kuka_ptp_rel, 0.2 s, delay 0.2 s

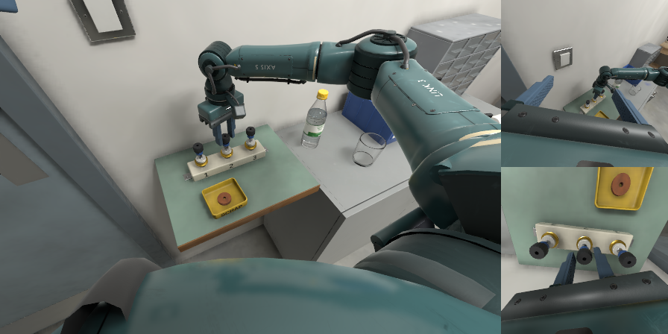R joints 88 34 -95 80 -91 83 -153, 543 -184 109, 2 0 -100, -32 95 -1, 34. L joints 81 48 -36 127 -104 72 26, 435 90 476, 67 -67 -33, -73 -68 -10, 110. Torso joints 436. Base. Head -27 49. Camera 99 -36 511, 58 -30 -75, -46 -89 0

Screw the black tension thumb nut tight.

R: PTP_REL {A1 0.00, A2 0.01, A3 0.01, A4 0.02, A5 0.01, A6 -0.01, A7 -0.11}
R: GRIP(22.3)
